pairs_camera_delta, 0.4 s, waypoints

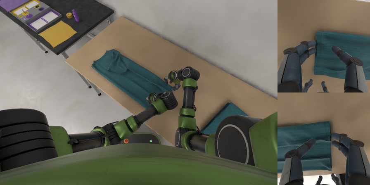R 234 -52 906, 0 40 92, 76 59 -26, 42, tips 0 -30 146, 12 29 146, -12 29 146. L 100 88 845, 3 39 92, -80 -55 25, 42, tips 0 30 145, 12 -29 146, -12 -29 147. Base. Head 0 66. Camera 880, 0 -40 -91

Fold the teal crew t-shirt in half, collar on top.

R: position x=+0 y=+15 z=+50 rotation rx=-0.3 ry=-0.3 rz=-0.5 grip=+1 thumb thumb_x=+0 thumb_y=+0 thumb_z=-1 index index_x=+0 index_y=+0 index_z=+0 middle middle_x=+0 middle_y=+1 middle_z=+0 | L: position x=+1 y=+22 z=+48 rotation rx=-1.1 ry=-0.4 rz=+2.9 grip=+1 thumb thumb_x=+0 thumb_y=+0 thumb_z=+0 index index_x=+0 index_y=+0 index_z=+0 middle middle_x=+0 middle_y=+0 middle_z=+0 | base forward=+0 left=+0 turn_left=+0.0
